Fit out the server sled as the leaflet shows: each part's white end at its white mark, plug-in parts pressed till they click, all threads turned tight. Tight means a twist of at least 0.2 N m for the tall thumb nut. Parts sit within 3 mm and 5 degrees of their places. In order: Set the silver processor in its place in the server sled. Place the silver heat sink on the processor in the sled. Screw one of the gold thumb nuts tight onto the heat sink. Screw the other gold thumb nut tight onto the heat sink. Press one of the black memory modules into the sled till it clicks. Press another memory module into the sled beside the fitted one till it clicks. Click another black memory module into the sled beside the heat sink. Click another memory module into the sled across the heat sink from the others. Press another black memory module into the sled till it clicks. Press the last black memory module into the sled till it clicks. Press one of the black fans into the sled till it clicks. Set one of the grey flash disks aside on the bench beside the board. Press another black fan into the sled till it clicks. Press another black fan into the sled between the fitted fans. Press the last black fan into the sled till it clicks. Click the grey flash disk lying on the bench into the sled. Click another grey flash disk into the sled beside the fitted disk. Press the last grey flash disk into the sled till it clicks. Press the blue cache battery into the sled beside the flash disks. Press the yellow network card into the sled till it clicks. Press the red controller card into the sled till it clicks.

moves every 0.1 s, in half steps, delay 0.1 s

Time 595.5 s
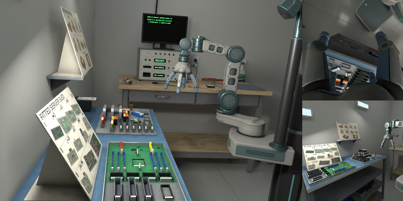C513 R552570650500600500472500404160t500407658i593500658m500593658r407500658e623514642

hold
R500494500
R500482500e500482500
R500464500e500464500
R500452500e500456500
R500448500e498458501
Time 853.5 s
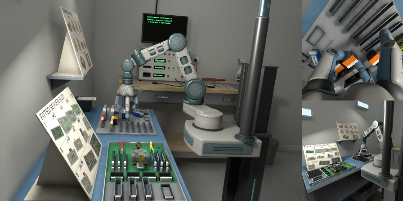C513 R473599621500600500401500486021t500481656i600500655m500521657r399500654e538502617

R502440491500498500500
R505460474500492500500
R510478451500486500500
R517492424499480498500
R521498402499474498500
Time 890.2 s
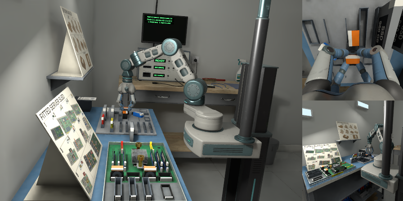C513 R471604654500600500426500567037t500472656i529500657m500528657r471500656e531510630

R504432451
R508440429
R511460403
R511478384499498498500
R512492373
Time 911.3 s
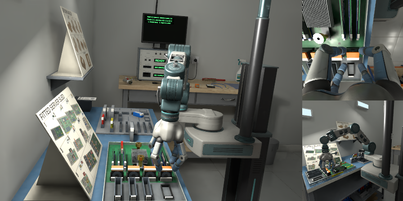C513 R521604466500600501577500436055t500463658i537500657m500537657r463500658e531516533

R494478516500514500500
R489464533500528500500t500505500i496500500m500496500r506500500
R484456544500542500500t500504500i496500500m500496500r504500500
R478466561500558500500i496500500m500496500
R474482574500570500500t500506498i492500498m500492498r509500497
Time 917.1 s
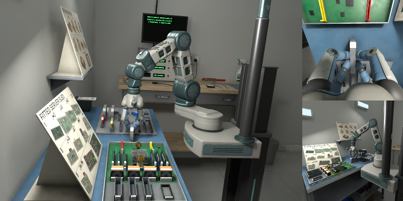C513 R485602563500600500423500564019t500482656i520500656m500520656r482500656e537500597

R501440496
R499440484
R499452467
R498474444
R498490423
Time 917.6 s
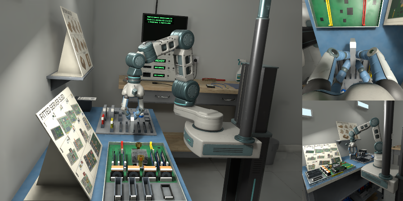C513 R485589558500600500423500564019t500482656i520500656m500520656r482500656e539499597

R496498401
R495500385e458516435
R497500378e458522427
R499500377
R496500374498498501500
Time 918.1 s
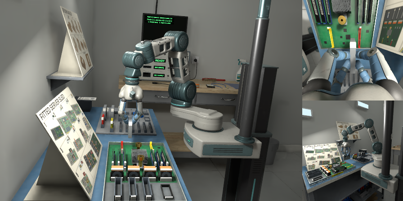C513 R484588533500600501423500564019t500482656i520500656m500520656r482500656e531502583

R494502375
R497500376
R497500376
R496500374
R496500374
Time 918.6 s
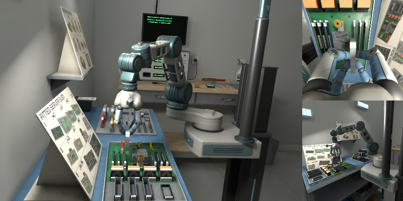C513 R484588499500600501423500563019t500482656i520500656m500520656r482500656e521508558

R497500376
R497500376e481550393
R497500376
R495502378
R498500388
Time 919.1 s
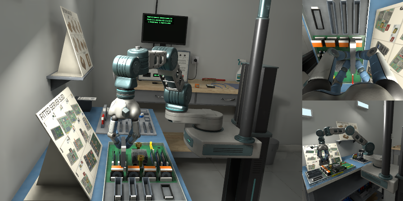C513 R483588462501600501423500563019t500482656i520500656m500520656r482500656e515523522

R498502402e507542398
R497512426e512530419
R499524446e512522442
R497526470e507514469
R499524488
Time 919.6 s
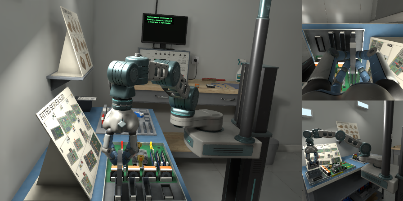C513 R483592441500600501423500563019t500482656i520500656m500520656r482500656e517532503

hold
R500504500
hold
hold
R501500502499500502500t500523486i464500474m501465476
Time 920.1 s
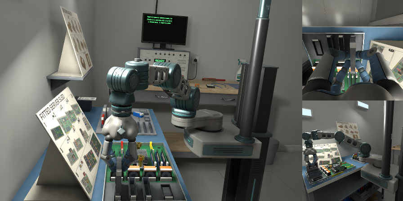C513 R483595440500600500423500563019t500482656i520500656m500520656r482500656e517532503

R501504504498500507500e512496505
R501508504
R501510502
R500514500
R500516500
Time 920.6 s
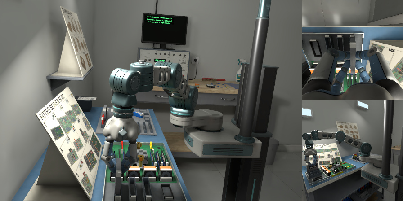C513 R483597440497600499423498563019t500482656i520500656m500520656r482500656e518533504

R500520500m501465475
R500526500m501465475
R500522500m501465475
R498520501t500523487m501465476
R500522500m501465476
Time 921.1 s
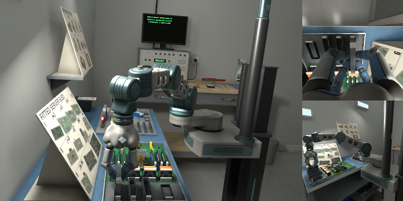C513 R483602440497600499423498563019t500482656i520500656m500520656r482500656e517534505

R500528500m501465476
R500530500m501465476
Rt500524485i464500475
R498520501
R498512501
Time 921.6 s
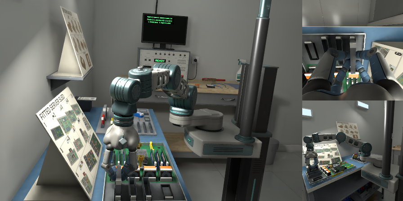C513 R483602440497600498423498563019t500482656i520500656m500520656r482500656e517534505

R498506501
R500500500
hold
R500500500
hold
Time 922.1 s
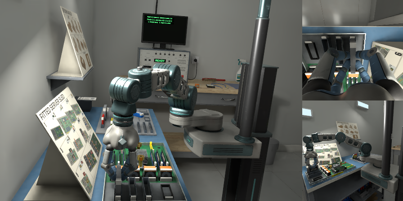C513 R483602440497600499423498563019t500482656i520500656m500520656r482500656e517534505

hold
Rt500513494i480500490m500481490r519500490
Rt500501500i501500500m500499500r501500500
Rt500498500i502500500m500502500r498500500
Rt500496499i504500499m500504499r496500499
Rt500493500i505500500m500506500r494500500
Rt500492501i507500501m500508501r492500501
Rt500493501r492500501
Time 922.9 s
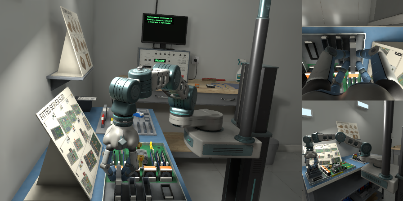C513 R483602440497600499423498563034t500474657i527500657m500527656r475500656e517534505

Rt500497501i502500501m500501501r496500501
R500494500
R500484500
R500470500
R499458502
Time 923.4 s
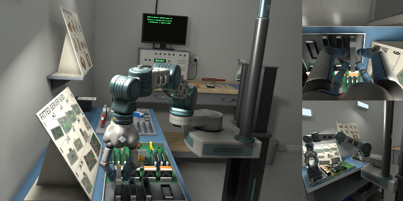C513 R483599440497600499423498563039t500471658i529500658m500529657r471500657e518533504

R497462511
R497478526
R492492550
R489496576e485474575
R485498598e487462596
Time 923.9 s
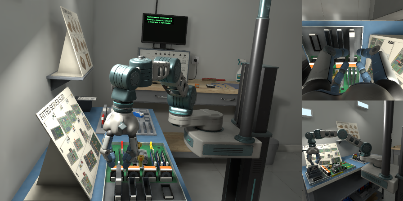C513 R481593450497600499423498563039t500471658i529500658m500528657r471500657e517527514

R485498617e491454609
R484498628
R481500633
R481500633
R483500632
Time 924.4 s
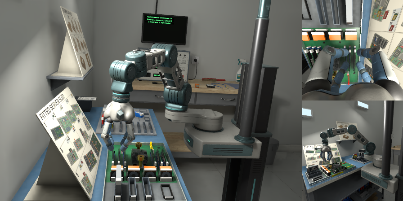C513 R476593484496600499423498563039t500471658i529500658m500528657r471500657e516514544

R483498632501502498500
R481498633
R480500631501500498500
R481500633501500498500
R481498633
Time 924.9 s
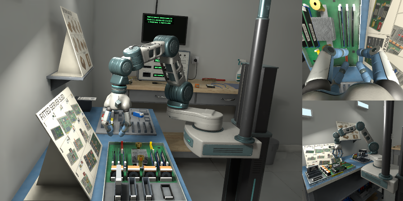C513 R471593519498600499423499564039t500471658i529500658m500528657r471500657e520506570

R480498631501500498500
R480500631e515494573
R481500633501502498500e515498571
R483500632501502498500
R482500630
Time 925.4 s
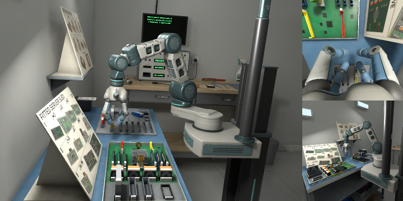C513 R465593555499600499423500564039t500471658i529500658m500528657r471500657e524504589

R480500631
R481500633
R481500633
R480500631
R480500631
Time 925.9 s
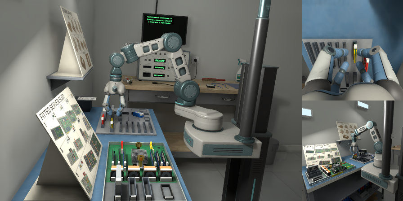C513 R461593587500600499423500564039t500471658i529500658m500528657r471500657e527503601

R483500632502502499500
R482500630e490518549
R481500627
R484500615
R487502596
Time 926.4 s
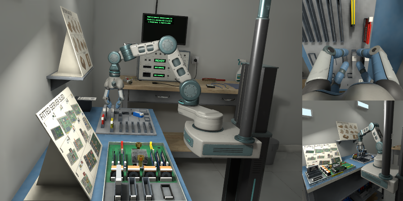C513 R455593625500600499424500565039t500471658i529500658m500528657r471500657e523508616

R489506570
R493512546
R497514524
R498508509
hold
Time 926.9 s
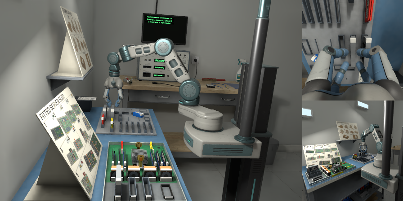C513 R453596636500600500424500565039t500471658i529500658m500528657r471500657e521510621

hold
hold
hold
R500500494501500502500
R501498489500500506500
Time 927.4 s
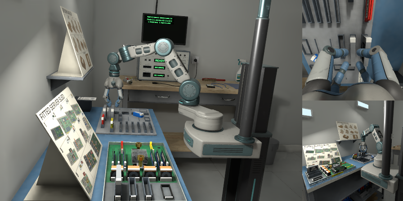C513 R453596636499600500424499565039t500471658i529500658m500528657r471500657e521510621

R502498487500498506500
R501500489500498506500
R500502494
hold
R500500500
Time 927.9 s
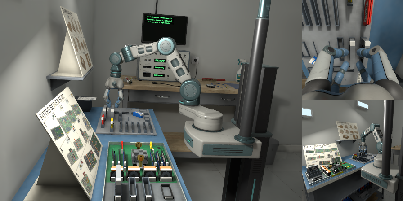C513 R453596633495600500423496564039t500471658i529500658m500528657r471500657e524508620

hold
hold
R500506500
R499514498498500501500
R499522498
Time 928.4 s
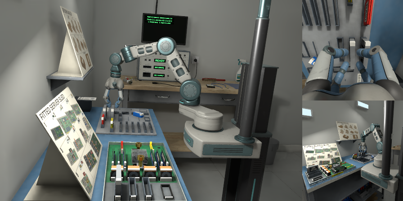C513 R453597633495600499423497564039t500471658i529500658m500528657r471500657e523509620

R500524500
R500518500
R500512500
hold
hold
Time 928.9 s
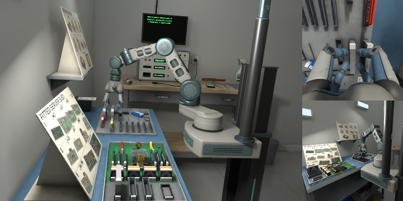C513 R453601633495600499423497564039t500471658i529500658m500528657r471500657e522510621

R500500500
hold
Rt500505500i495500500m500495500r505500500
hold
Rt500505500i495500500m500495500r505500500
Rt500505500i495500500m500495500r505500500
Rt500505500i495500500m500495500r505500500
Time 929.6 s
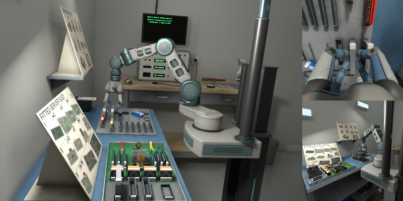C513 R453601633495600499423497564027t500477658i523500658m500523657r476500657e522510621

Rt500503500i495500500m500498500r505500500
Rt500506497i491500496m500492496r508500496
Rt500516491i476500486m500476487r523500487
Rt500524485i464500475m500464476r535500476
Rt500525484i463500473m500463473r537500474
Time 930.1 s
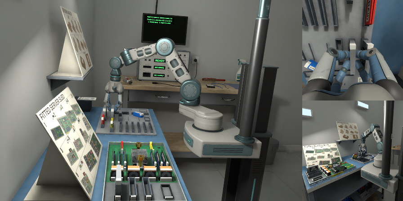C513 R453601633495600499423497564020t500481656i520500657m500520657r480500656e522510621

Rt500524485m500464474r536500475
Ri464500474r535500475
Rt500523486
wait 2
R500488500
R500474500
R500452500
R501438496
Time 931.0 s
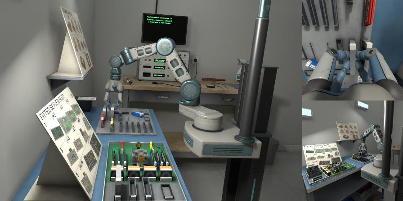C513 R453598633495600499423497564019t500481656i519500656m500519656r481500656e524508620

R503434482
R506444465
R511464438e521488479
R517484416
R523494395
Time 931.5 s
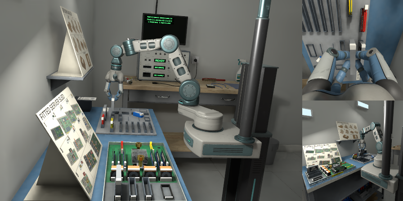C513 R455584623495600499423496564019t500481656i519500656m500519656r481500656e529504615

R524498378
R524500370
R526500369
R526498371
R526498369
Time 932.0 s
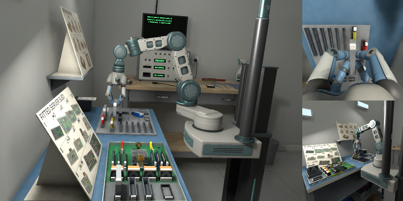C513 R461584594495600500423496564019t500481656i519500656m500519656r481500656e534501606

R524498370
R525500372
R526500371499498498500
R526498369e479508452
R526498369
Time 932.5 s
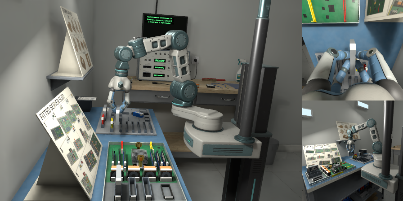C513 R469584556495600500423497564019t500481656i519500656m500519656r481500656e531500591

R527500373
R524500370
R523500368
R526498371
R526498371499500498500
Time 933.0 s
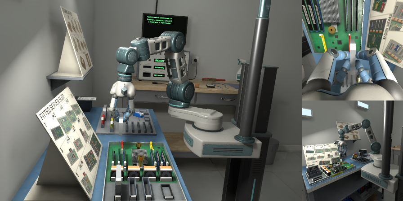C513 R477584521496600500423497563019t500481656i519500656m500519656r481500656e525503571

R525500372
R524500370
R526498371
R526500371e492536402
R526500371
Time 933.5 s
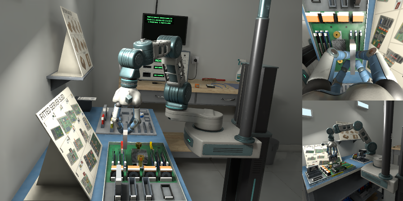C513 R484583486497600500423497564019t500481656i519500656m500519656r481500656e521510545

R525500372
R525506372
R524514378
R522530398
R517546418499498502500
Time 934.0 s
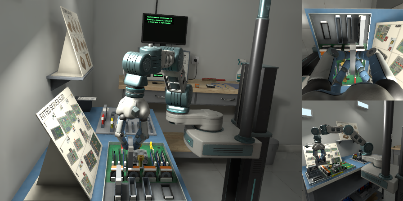C513 R491586452497600500423498564019t500481656i519500656m500519656r481500656e522522515

R509542445
R505530467
R502514485
hold
hold
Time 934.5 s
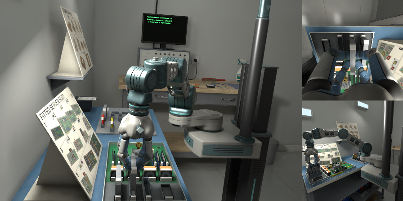C513 R493594441496600500422497563019t500481656i519500656m500519656r481500656e524528507

hold
hold
R503506503499500502500
R506512505499502504500t500522487
R503512503
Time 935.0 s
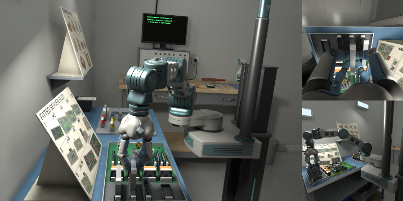C513 R494595441495600499422497563019t500481656i519500656m500519656r481500656e524527508

R500512500
R500514500
R501514502
R501522502
R499532502
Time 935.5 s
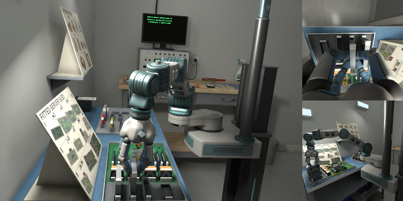C513 R494597441494600499423496564019t500481656i519500657m500519656r481500656e524528508

R499536502i463500473r534500476
R499542504t500524485i464500474m500465476
R499548504
R498550507
R497546509
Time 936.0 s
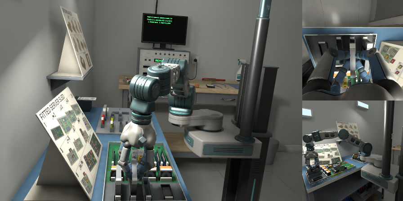C513 R494600440493600500423495563019t500481656i519500657m500519654r482500654e525529507

hold
R495536510
R495526510
R495520510
R497516509
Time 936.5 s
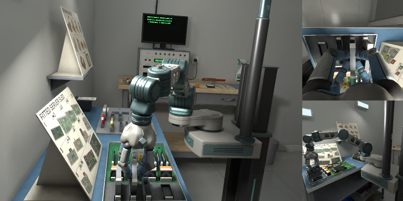C513 R494600440493600500423495563019t500481656i519500657m500519654r482500653e525529506

R497516509
hold
R496518507
hold
R496516507
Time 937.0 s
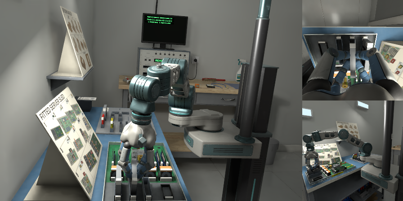C513 R494600441493600500423495563019t500481656i519500656m500519654r482500654e525529507

R495504506
R497492505
R497482503
R498474501
R498476501
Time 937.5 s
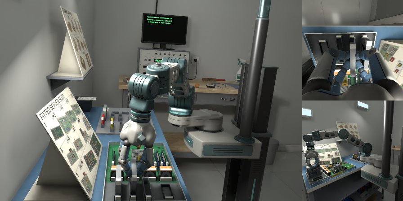C513 R494597442494600500423495564019t500481656i519500656m500519655r481500654e525527508

R498484501
hold
hold
hold
hold
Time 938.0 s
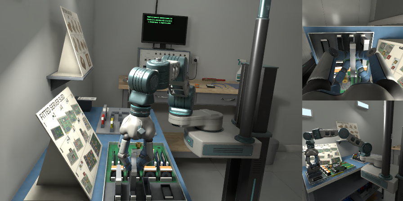C513 R494594441494600499423496564019t500481656i519500656m500519655r481500655e525526508

R501502498499498498500
R501506496499496498500e493516504
R499510498499498498500e492516502
R500512500
R500512500
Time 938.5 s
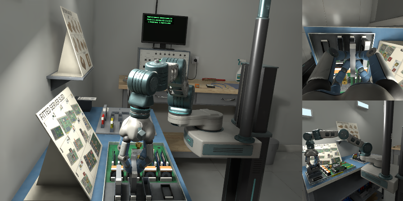C513 R494596441495600499422497562019t500481656i519500656m500519655r481500655e523529508

R500514500
R501518502
R500522500t500523486i465500475m500464475r535500476
R500524500
R501532502
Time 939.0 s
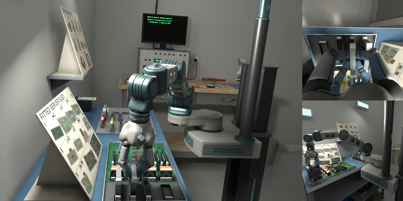C513 R494600440495600499422497562019t500481656i519500657m500519655r482500654e523530508

R499538504i464500474m500465476r534500478
R500542506499500498500
R498542509
hold
R498534509
